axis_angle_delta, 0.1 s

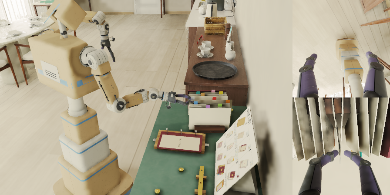R 455 -597 151, 61 -76 -21, 79 61 8, 13, tips 0 -15 146, 0 14 147. L 394 111 304, 0 0 -100, 0 -100 0, 126, tips 0 75 146, 0 -74 147. Base. Camera -790 -1430 1007, 63 61 -48, 68 -73 -6

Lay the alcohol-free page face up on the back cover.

right position: 0.0 0.0 0.0; rotation: -0.89 -0.39 -0.23 0.2; gripper: 1.1; thumb: 0.0 0.3 0.0; index: 0.0 -0.2 0.0
left position: 0.0 0.0 0.0
base: 0.0 0.0 0.0
